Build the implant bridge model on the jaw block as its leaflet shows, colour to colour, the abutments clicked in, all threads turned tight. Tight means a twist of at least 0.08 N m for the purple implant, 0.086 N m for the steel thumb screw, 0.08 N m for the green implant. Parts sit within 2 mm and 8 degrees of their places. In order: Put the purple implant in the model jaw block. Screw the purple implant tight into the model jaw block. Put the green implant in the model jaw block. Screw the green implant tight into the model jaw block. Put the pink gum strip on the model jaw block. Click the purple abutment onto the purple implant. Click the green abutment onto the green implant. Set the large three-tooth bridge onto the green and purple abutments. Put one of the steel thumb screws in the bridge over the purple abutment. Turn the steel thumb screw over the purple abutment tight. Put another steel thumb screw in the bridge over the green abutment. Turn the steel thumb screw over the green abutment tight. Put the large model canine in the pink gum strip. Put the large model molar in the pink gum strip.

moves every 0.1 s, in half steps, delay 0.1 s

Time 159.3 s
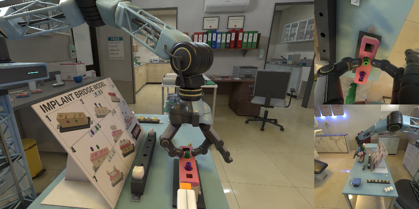C517 R522574359500600500600500507022t500476658i530612666m500521659r470611668e443457429

R495440534499506496500t500492500i500507494m500508500r500509493
R489442564498512491500i500503497e473442573
R483452597498520483500e459432603
R476466613499524477500e446426615
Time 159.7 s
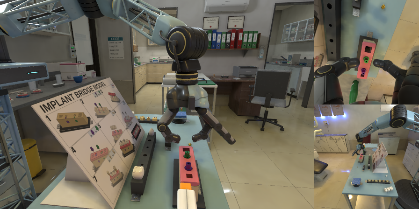C517 R521563366504600500600496502035t500470657i530623658m500528660r470623658e439447437

R469478621501528473500r500501499e438426612
R468486622503532473500e434432601
R465492622508534475500e432436587
R464494621510534478500e435444574
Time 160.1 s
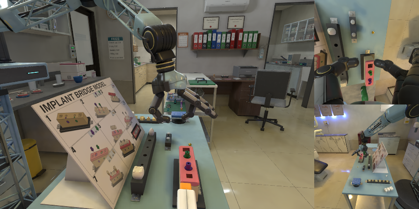C517 R516558391523597497595477481038t500468657i530624657m500529660r470625657e426431460

R461496618515534484500e438454566
R460500619518534490500e443466559
R457502616519534497500e446474557
R453502614520534502500e446478554
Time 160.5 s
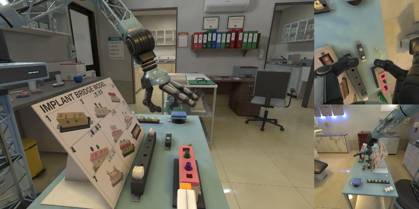C517 R508557417535594499583469454039t500468657i530624657m500529660r470625657e413420475

R450502614521534503500e445478550
R446504612521534503500e444480548
R441506609518532506500e443480547
R435506606516530507500e441482545
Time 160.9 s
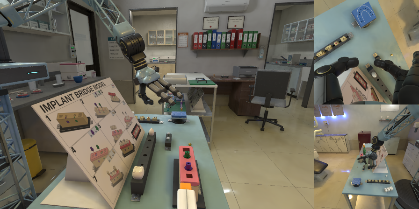C517 R497557442535594504568478430039t500468657i530624657m500529660r470625657e400415486

R431508601513530512500e438494553
R429510598507530518500e434508564
R431514591500528521500e432522574
R433516584494526521500e431538580
